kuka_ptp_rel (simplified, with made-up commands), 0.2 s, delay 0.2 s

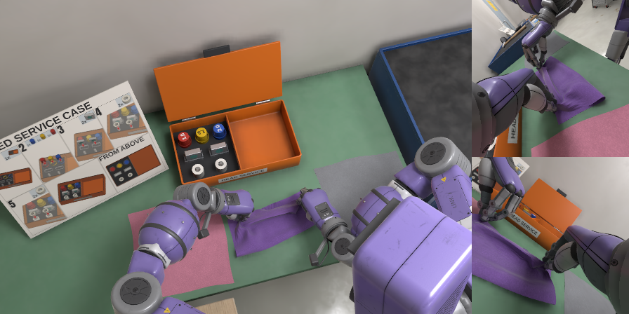R joints 91 27 -127 125 -12 -98 120, 420 -48 34, 50 2 -87, 87 3 50, 0, tips 14 39 125, 24 47 125, 6 48 126, -10 43 56. L joints 98 47 -105 91 122 -49 -73, 444 125 33, 0 -2 -100, 13 99 -2, 0, tips 15 -40 126, 21 -52 126, 3 -49 127, -13 -47 122. Torso joints 494. Base. Camera 69 255 1300, 39 -13 -91, -38 -93 -3

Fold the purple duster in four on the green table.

R: PTP_REL {A1 -0.03, A2 0.11, A3 0.16, A4 0.05, A5 -0.07, A6 0.03, A7 -0.17}
L: PTP_REL {A1 0.01, A2 0.00, A3 -0.01, A4 0.00, A5 -0.03, A6 0.05, A7 -0.02}
